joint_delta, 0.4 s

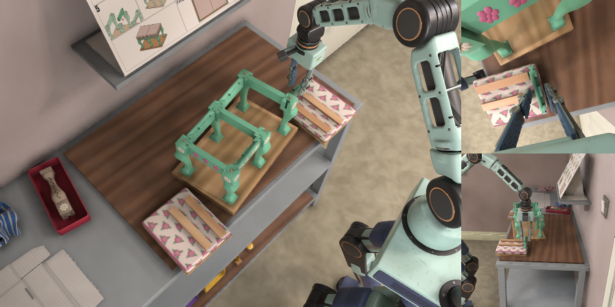R joints 36 48 11 84 -10 49 -101, 534 -275 875, 1 0 -100, 98 -19 0, 34. Torso joints 369. Base. Camera 204 609 1966, 28 -44 -85, -82 -57 2

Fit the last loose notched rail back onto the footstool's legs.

R498518497501496480502500
